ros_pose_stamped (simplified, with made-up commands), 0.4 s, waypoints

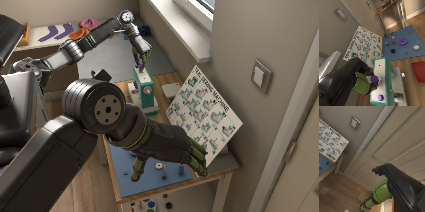R 361 -334 511, 0 0 -100, 100 0 0, 96, tips 15 -12 123, 21 106 124, 4 106 125, -13 107 122, -28 104 102. L 501 470 247, 0 0 -100, -48 88 0, 10, tips 16 -29 125, 15 -62 125, 6 -45 62, -10 -42 56, -22 -42 51. Base. Camera 261 -632 930, 22 73 -64, 96 -30 -1
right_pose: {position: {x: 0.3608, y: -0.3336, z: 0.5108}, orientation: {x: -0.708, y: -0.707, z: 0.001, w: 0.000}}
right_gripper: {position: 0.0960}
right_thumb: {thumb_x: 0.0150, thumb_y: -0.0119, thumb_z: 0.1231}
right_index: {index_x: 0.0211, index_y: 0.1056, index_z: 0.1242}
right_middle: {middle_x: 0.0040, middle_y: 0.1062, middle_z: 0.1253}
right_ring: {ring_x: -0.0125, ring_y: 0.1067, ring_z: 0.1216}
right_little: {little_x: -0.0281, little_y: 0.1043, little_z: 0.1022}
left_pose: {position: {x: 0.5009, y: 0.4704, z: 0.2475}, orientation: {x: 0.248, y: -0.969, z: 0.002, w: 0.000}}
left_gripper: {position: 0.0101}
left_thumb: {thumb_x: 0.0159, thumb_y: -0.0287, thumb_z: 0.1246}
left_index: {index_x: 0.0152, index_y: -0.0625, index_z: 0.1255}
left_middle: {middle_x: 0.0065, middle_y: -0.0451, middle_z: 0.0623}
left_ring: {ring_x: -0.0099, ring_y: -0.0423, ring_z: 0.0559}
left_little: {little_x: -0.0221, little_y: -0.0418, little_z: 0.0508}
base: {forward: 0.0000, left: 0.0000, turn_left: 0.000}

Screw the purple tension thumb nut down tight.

right_pose: {position: {x: 0.3602, y: -0.3338, z: 0.5108}, orientation: {x: -0.708, y: -0.707, z: 0.000, w: 0.001}}
left_pose: {position: {x: 0.5008, y: 0.4705, z: 0.2477}, orientation: {x: 0.250, y: -0.968, z: -0.002, w: 0.001}}
left_gripper: {position: 0.0133}
left_thumb: {thumb_x: 0.0158, thumb_y: -0.0252, thumb_z: 0.1247}
left_index: {index_x: 0.0152, index_y: -0.0658, index_z: 0.1255}
left_middle: {middle_x: 0.0064, middle_y: -0.0448, middle_z: 0.0625}
left_ring: {ring_x: -0.0100, ring_y: -0.0426, ring_z: 0.0556}
left_little: {little_x: -0.0217, little_y: -0.0419, little_z: 0.0506}
